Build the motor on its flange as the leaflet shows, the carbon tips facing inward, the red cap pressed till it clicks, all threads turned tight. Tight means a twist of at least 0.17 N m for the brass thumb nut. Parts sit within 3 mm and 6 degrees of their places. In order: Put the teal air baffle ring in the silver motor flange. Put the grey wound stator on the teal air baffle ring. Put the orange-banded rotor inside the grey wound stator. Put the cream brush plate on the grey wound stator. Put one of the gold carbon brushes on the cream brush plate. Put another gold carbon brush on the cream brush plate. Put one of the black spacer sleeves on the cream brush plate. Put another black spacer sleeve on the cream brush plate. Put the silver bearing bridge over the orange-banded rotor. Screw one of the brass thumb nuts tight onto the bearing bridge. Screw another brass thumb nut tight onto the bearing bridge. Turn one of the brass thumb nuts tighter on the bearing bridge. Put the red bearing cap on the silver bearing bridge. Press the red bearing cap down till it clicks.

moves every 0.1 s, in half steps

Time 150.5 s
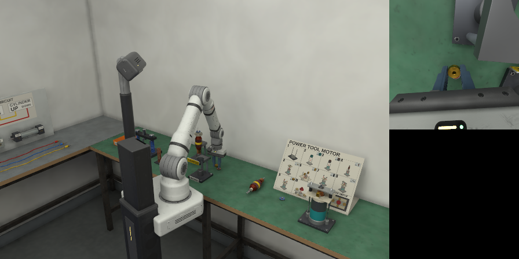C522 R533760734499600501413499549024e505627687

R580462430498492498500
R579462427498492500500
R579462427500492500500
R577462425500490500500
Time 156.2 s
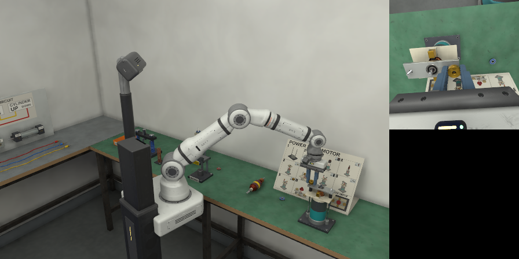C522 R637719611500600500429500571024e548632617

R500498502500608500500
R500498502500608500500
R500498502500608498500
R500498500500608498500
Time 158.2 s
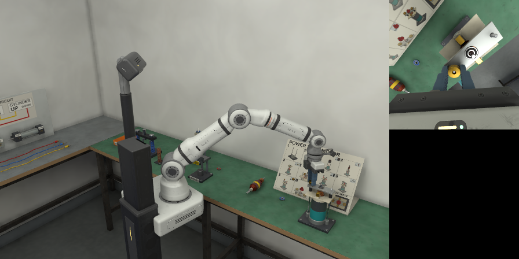C522 R637719611500600500516500401024e548632617

hold
hold
R498500500500498500510
hold
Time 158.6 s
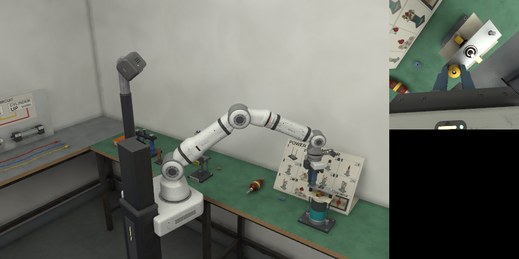C522 R637719611500600500513500401024e548632617

hold
hold
R500498500
hold
R500498500500492500500
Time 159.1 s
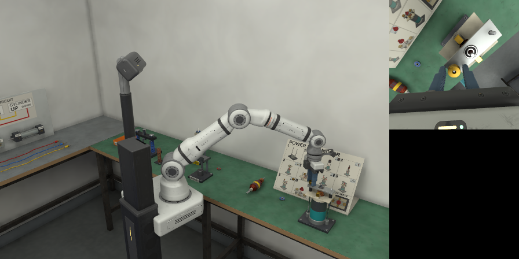C522 R637719611500600500514500401034e548632617

R500500500500456500500
R500500500500418500500
R500500500500396500500
R500500500500392500500
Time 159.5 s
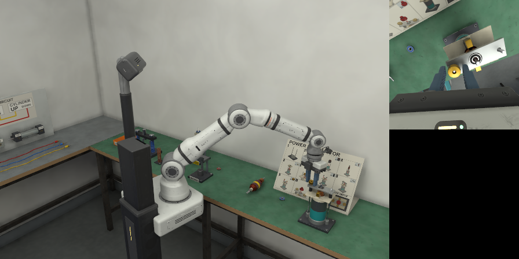C522 R637719611500600500559500419034e548632617

R498500500500390500500
R498498500500390500500
R500498500500392500500
R500500500500392502500
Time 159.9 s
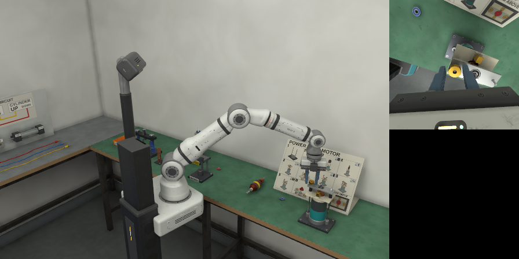C522 R636719611500600500597500475034e548632617

R500500500500392502500
R500500500500392500500
R500498500500390500500
R500500500500390500500
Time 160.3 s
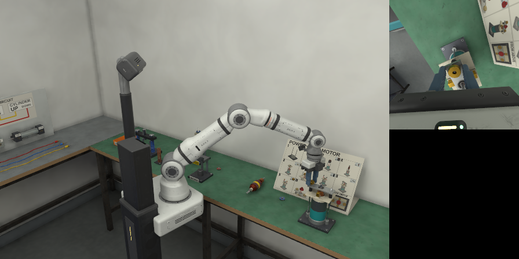C522 R636719611500600500581500559034e548632617

R500500500500392500500
R500500500500392500500
R500498500500392500500
R500500500500390502500
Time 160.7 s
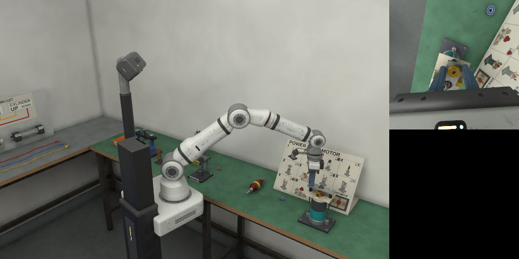C522 R637719611500600500525500597034e548632617

R500500500500390502500
R500500500500392500500
R498500500500392500500
R498500500500392500500
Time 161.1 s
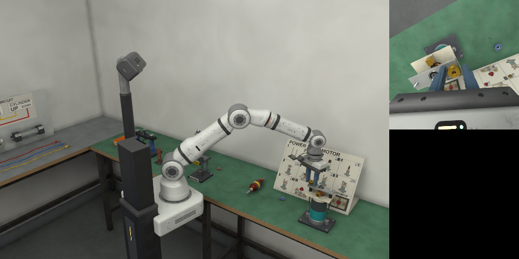C522 R636719611500600500441500581034e548632617

R500500500500390500500
R500498500500390500500
R500498500500392500500
R500500500500392500500
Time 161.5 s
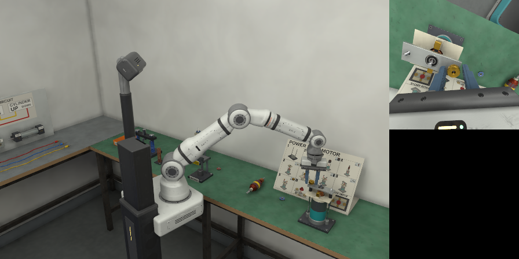C522 R636718611499600500401499515034e548632617

R500500500500392500500
R500500500500392500500
R500498500500390500500
R500500500500390500500
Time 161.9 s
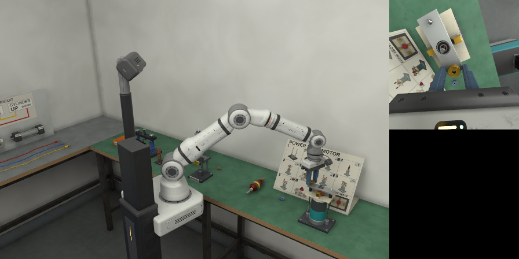C522 R637719612499600500419499441034e548632617

R500500500500392500500
R498500500500400500500
R498500500500434500500
hold
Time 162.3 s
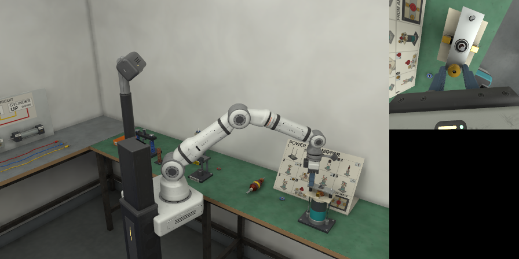C522 R636719612499600500473500404034e548632617

R500500500500496500500
hold
R500498500500500500466
hold
hold
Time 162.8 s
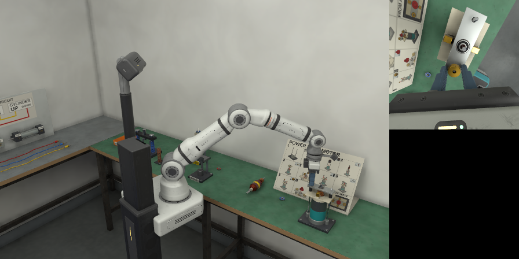C522 R636719612499600500475500403025e548632617

hold
R500500500500508500500
R500500500500544500500
R500500500500584500500
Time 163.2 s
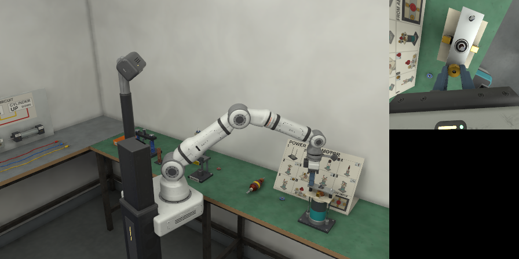C522 R636719612499600500470500405024e548632617

R500500500500604500500
R500500500500608500500
R500500500500608500500
R500500500500608500500
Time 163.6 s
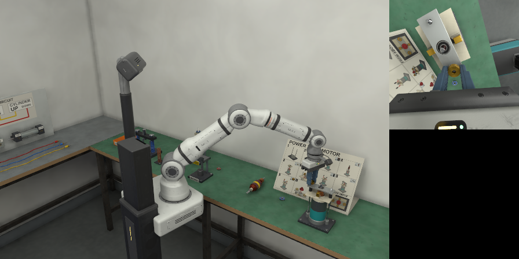C522 R637719612499600500409499458024e548632617

R498500498500610500500
R498500498498610500500
R498500498498608500500
R498500500500608500500
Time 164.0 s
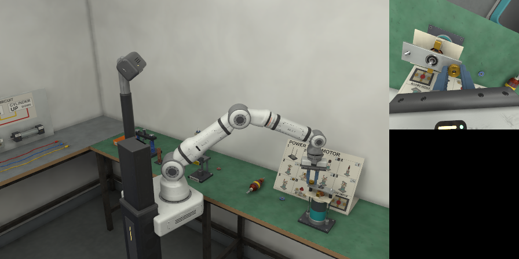C522 R637719612499600500406499535024e548632617

R498500500500610500500
R498500500500610500500
R496500499500608500500
R496500499500608500500
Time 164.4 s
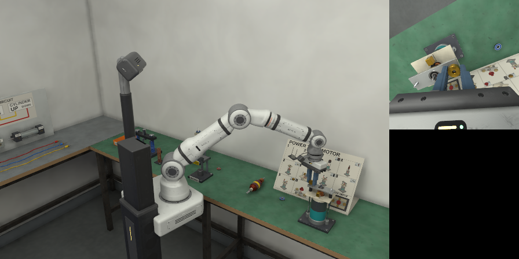C522 R637719612500600500458500591024e548632617

R496500499500608500500
R496500499500610500500
R496500501500610500500
R496500501500608500500
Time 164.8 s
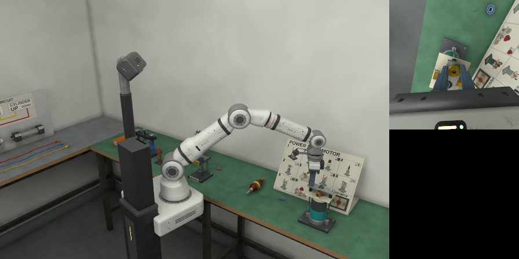C522 R637719611500600500535500594024e548632617

R496500501500608500500
R496500501500608500500
R498500502500610500500
R498500502502610500500
